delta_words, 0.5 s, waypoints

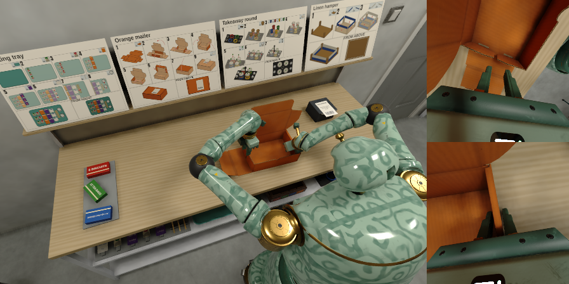R 400 985 739, 0 84 54, 95 -17 28, 21. L 153 901 647, 3 100 -1, 42 -2 -91, 27. Base. Camera 1007, 0 79 61, 100 1 0

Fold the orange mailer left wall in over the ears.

R right 3 down 13 away 4 tipaway 2 close 1 L left 72 down 8 ccw 35 tipright 5 close 27 B500500500
